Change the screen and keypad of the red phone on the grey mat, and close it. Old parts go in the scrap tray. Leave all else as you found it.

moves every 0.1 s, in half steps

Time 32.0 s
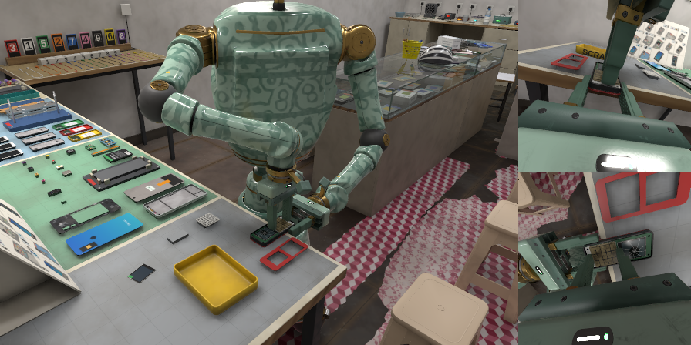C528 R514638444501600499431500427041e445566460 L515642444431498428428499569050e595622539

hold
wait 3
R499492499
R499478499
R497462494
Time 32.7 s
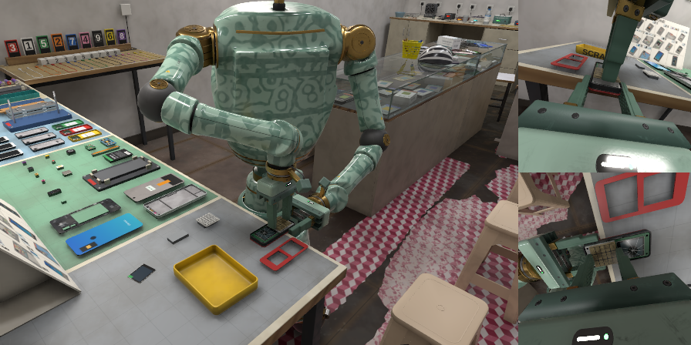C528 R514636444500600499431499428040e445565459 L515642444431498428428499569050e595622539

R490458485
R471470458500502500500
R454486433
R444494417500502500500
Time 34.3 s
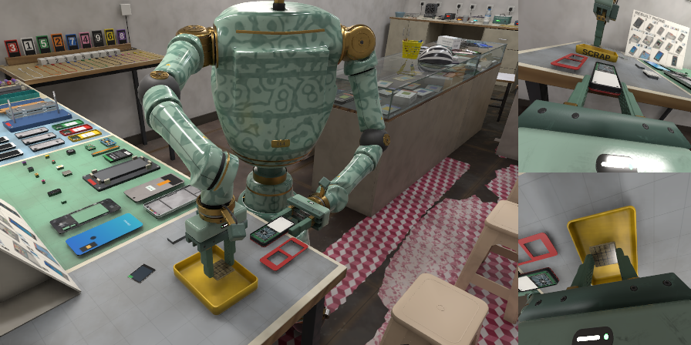C528 R482632398500600499428499431040e446561459 L515642444431498428428499569050e595622539

R501502501
hold
hold
hold
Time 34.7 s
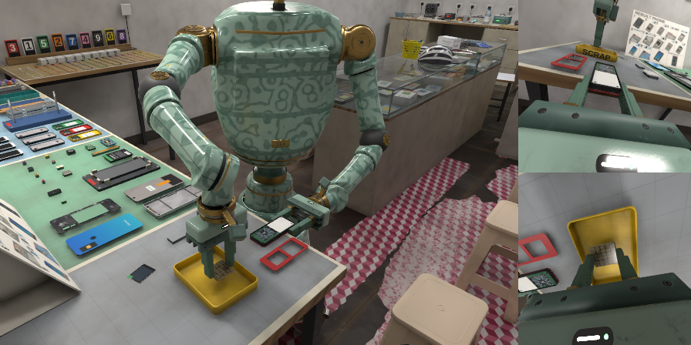C528 R483632398500600499428499431040e446561459 L515642444431498428428499569050e595622539

R500508500
R500518500501498499500
R500524500
R499526499500498500500
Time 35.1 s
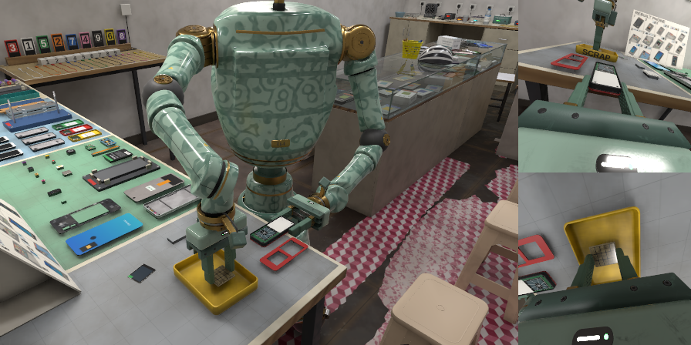C528 R483635397500600499429500430040e448563459 L515642444431498428428499569050e595622539

R497522500
R500514500
R500506500500498500500
R500502500
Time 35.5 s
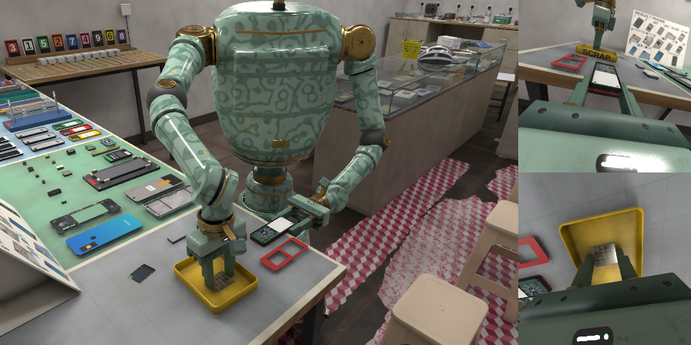C528 R482639397500600500430500429040e449565459 L515642444431498428428499569050e595622539

hold
R500500500500500500506
hold
hold
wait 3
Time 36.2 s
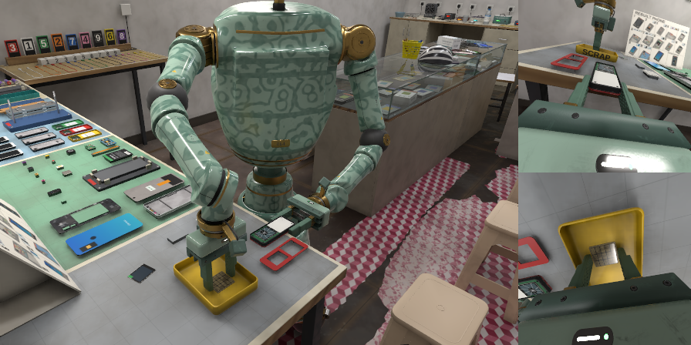C528 R482639397500600500430500429046e450565459 L515642444431498428428499569050e595622539

R499488501
R500472503
R509454511
R519446527
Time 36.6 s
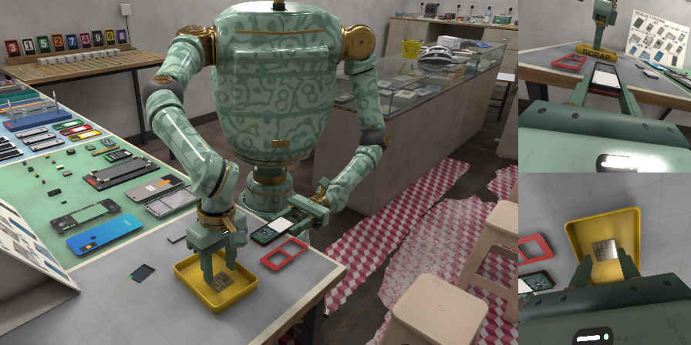C528 R483634398500600500430500429046e447562459 L515642444431498428428499569050e595622539

R533462555
R549486581500498500503e458496506
R558496595e469506506
R559498597500498500500
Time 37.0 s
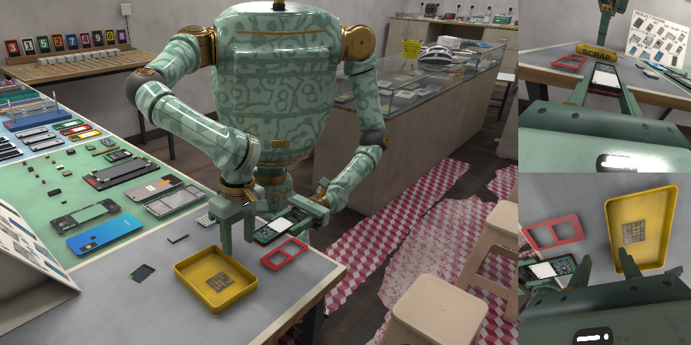C528 R493629414500600499430499428049e438559460 L515642444431498428428499569050e595622539

R561498595
R558504593501498499500
R546518573
R532530551501498499500
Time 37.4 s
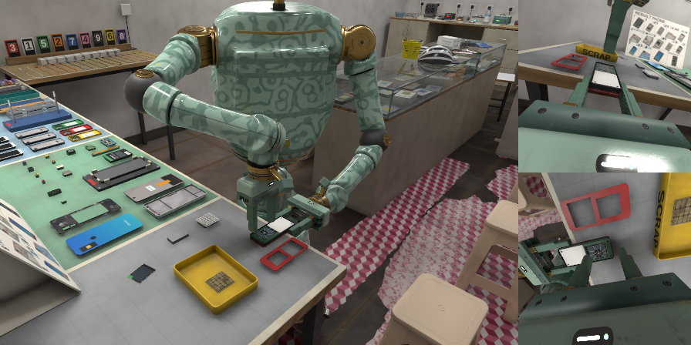C528 R504630433500600498431499428049e438561460 L515642444431498428428499569050e595622539

R516532527
R506526508
R501516501
R500506500
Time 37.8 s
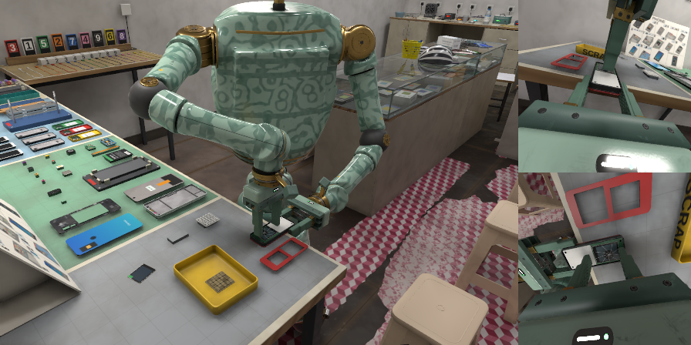C528 R506636436500600499432499427049e440565460 L515642444431498428428499569050e595622539

R500502500
hold
hold
hold
R499500501
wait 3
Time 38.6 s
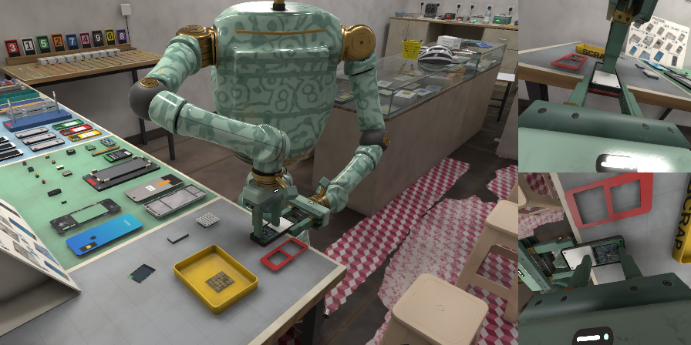C528 R506637436501600499432500427049e440565460 L515642444431498428428499569050e595622539

R506500506
R511502511
R510506510
R504508507
